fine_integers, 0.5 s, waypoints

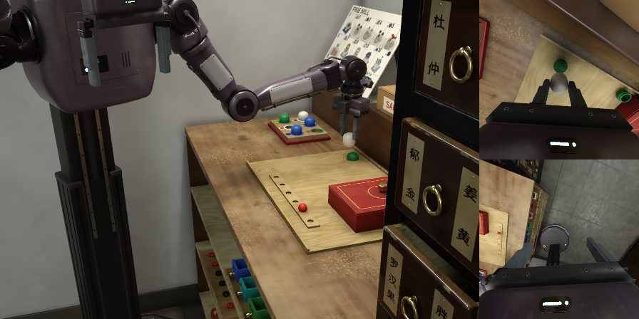R 522 -125 1342, 0 0 -100, 0 -100 0, 110. L 268 709 958, 0 0 -100, 100 0 0, 38. Base. Camera 1257 -474 1521, -73 56 -39, 61 79 -4
52226,-12532,134165,31401,-2,-26,11000,26792,70942,95844,-22227,-22189,-7,3764,0,0,0

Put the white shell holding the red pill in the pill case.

52251,-12522,134151,31397,-2,-40,11000,7972,73320,97147,-14449,-27829,76,3549,12,4,-3
